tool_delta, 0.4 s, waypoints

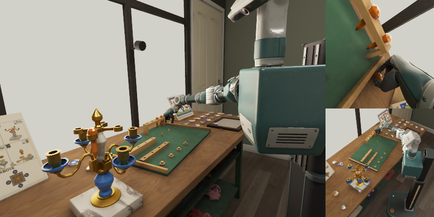R 34 381 1354, 9 94 32, -96 -1 28, 9, tips 15 29 124, 16 63 125, 6 43 68, -10 40 60, -21 40 54. Base. Camera 399, -1 19 98, 100 4 0

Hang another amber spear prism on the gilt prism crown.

R500500497500500500491t501511497i501491497m500500496r500501498l500501498 B500500500
